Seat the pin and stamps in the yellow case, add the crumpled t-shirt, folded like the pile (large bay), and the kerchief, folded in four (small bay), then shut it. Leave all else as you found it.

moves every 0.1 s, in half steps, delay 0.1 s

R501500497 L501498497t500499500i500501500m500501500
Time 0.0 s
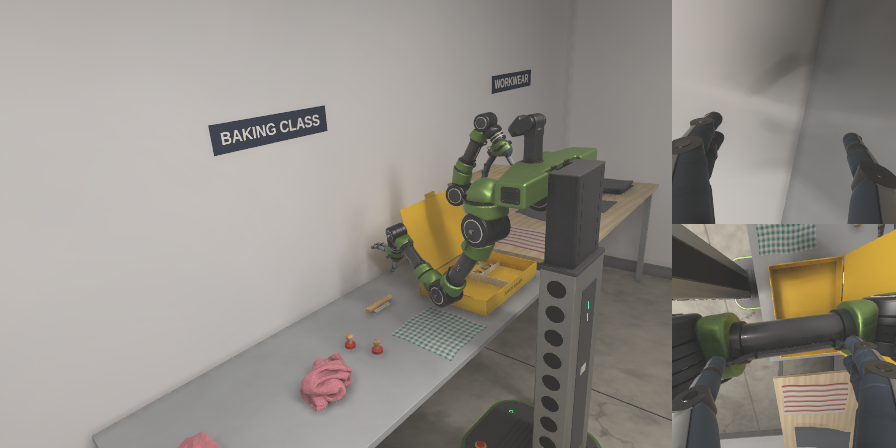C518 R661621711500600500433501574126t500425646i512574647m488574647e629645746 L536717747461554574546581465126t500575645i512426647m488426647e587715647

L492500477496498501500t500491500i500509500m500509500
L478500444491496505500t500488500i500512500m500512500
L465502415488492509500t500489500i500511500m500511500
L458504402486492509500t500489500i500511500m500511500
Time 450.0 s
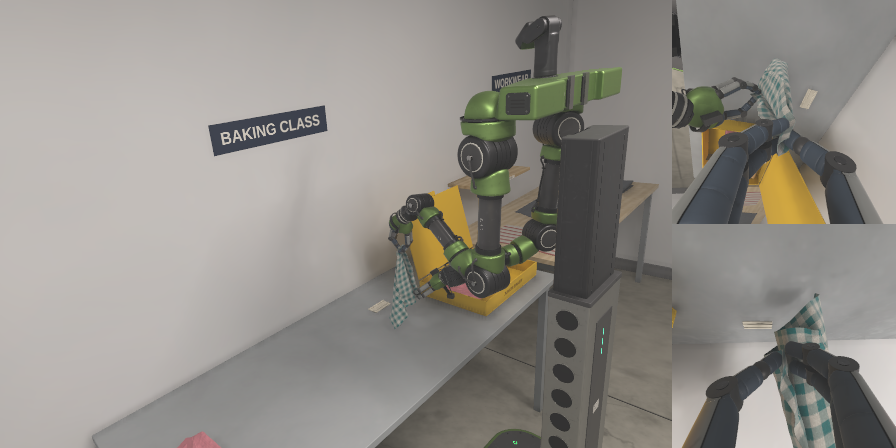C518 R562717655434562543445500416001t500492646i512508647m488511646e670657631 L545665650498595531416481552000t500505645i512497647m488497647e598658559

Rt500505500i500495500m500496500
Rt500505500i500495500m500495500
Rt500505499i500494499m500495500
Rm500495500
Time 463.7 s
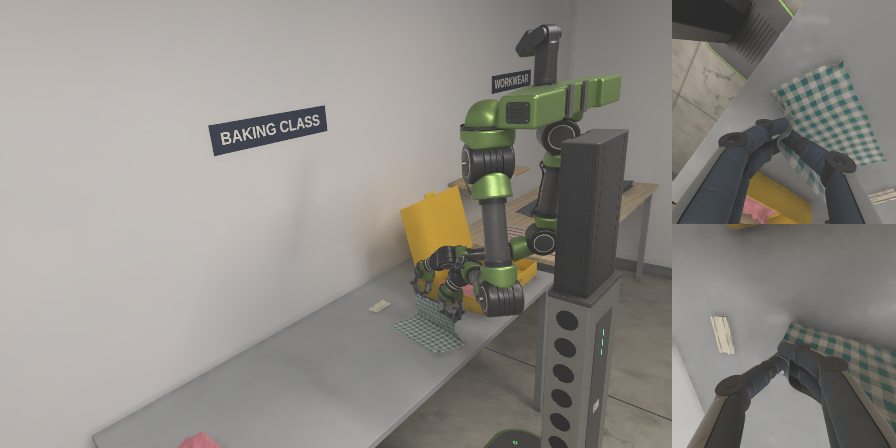C518 R564730676476595519570531436000t500497645i512502647m488506647e672663635 L587730624511598517402509516000t500505645i512497647m488498647e598658527

R451514475 L455516476
R456518478 L460520478
R461524480 L465526481
R464528483 L470530481
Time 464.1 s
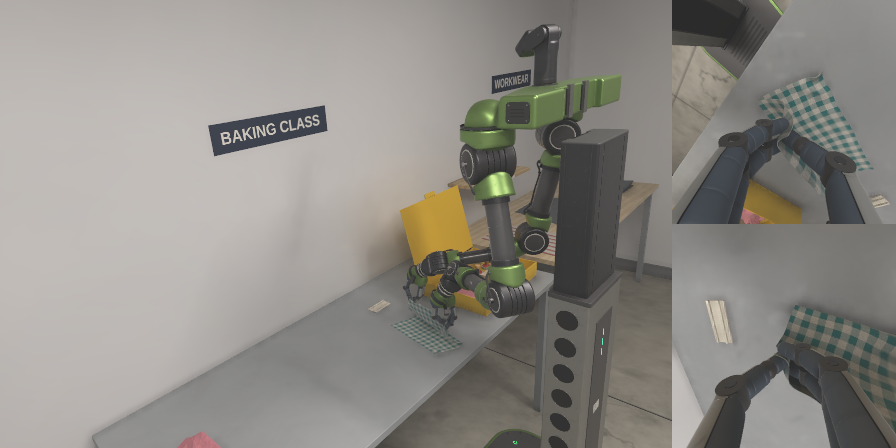C518 R555734672476595519570531436000t500497645i512502647m488506647e662661636 L578734620512598517402509516000t500505645i512497647m488498647e604657525

R467530484 L472530480
R467528484 L472530482
R469528484 L472530482
R474530486 L476532485
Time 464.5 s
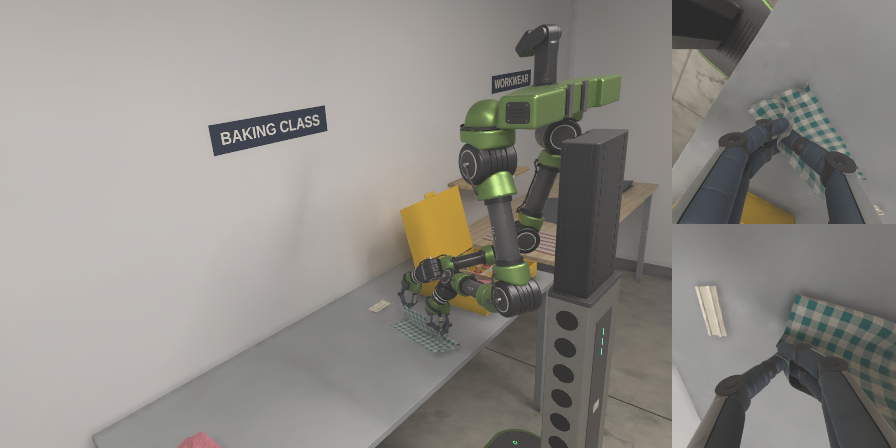C518 R549739669476595519570531436000t500497645i512502647m488506647e653659636 L573739617511598517402509516000t500505645i512497647m488498647e608657526

R481532490 L481532488
R485532493 L485534488
R487532494 L488534490
R487532492 L488534490
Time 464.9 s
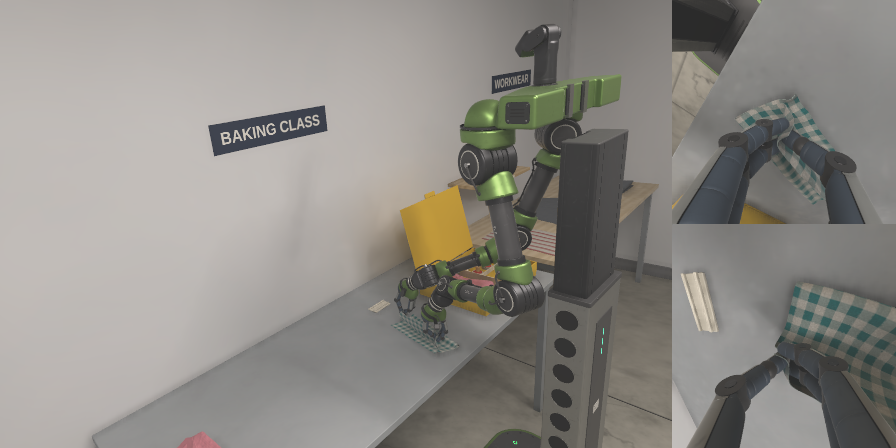C518 R545745667476595519570531436000t500497645i512502647m488506647e647657636 L569745616511598517402509516000t500505645i512497647m488498647e610657529

R487530492 L488532491
R492522496 L493522492
hold
hold
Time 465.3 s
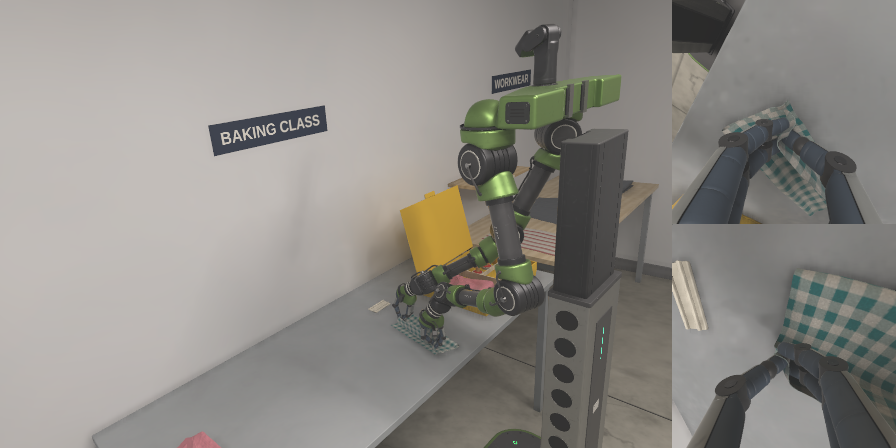C518 R543749666476595519570531436000t500497645i512502647m488506647e641654637 L567749615511598517402509516000t500505645i512497647m488498647e611658530

L504500499
R503498501 L504500499
R503496501 L504498501
R509486507500502500500 L515486505
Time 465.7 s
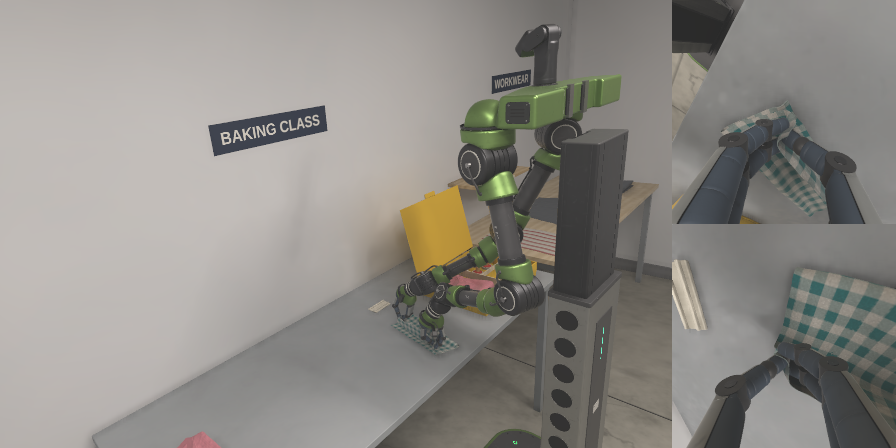C518 R543749666476595519570531436000t500497645i512502647m488506647e641654637 L568749615511598517402508516000t500505645i512497647m488498647e611658530

R519472512 L526472512
R527464516 L535464515
R529458515497500499500 L538460516
R528458518 L538460518
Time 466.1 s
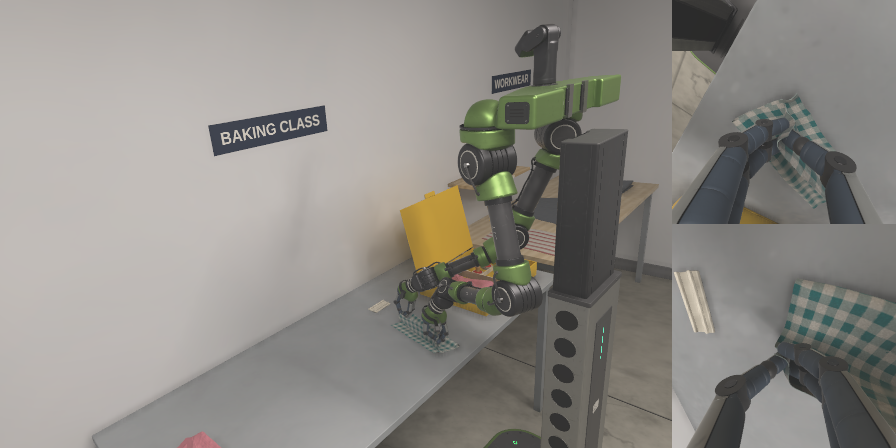C518 R546745668476595519570530435000t500497645i512502647m488506647e646657636 L571745617511598517402508516000t500505645i512497647m488498647e609658529

R528458518 L539458520
R535462521 L544462520
R543466525 L548466521
R548466527 L551468524
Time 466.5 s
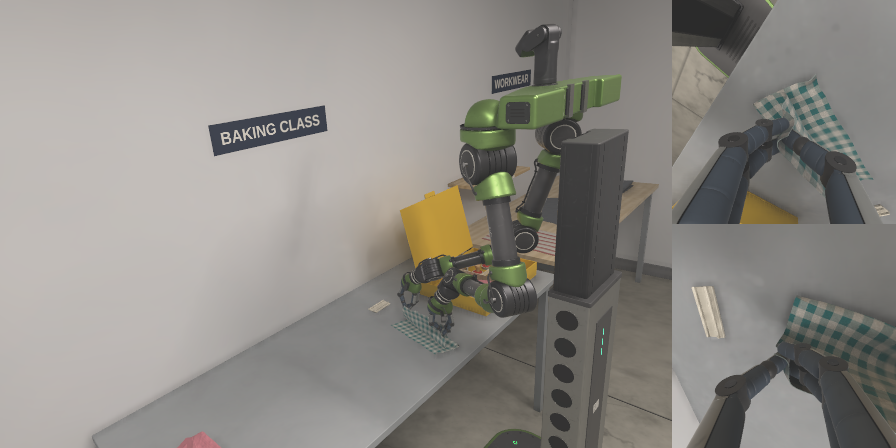C518 R551738671477596518570529435000t500497645i512502647m488506647e655660636 L578738620511598517402508516000t500505645i512497647m488498647e605657527

R551466528 L554468525
R553468528 L552468526
R553470528 L551470524
R551482528 L551482522
